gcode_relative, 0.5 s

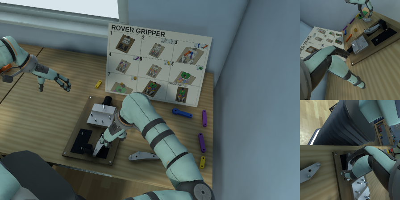R 377 -94 87, 19 8 -98, -86 49 -13, 32, tips 13 17 104, 18 61 106, 3 62 105. L 380 214 139, 0 0 -100, -66 75 0, 81, tips 13 10 103, 18 -89 104, 3 -90 105. Base. Camera 132 -392 785, 52 35 -78, 60 -80 4

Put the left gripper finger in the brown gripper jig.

T1 G91 G1 X16.1 Y-51.3 Z-9.1 A-11.0 B-0.3 C41.2 S31.3
T2 G91 G1 X0.0 Y0.3 Z-0.1
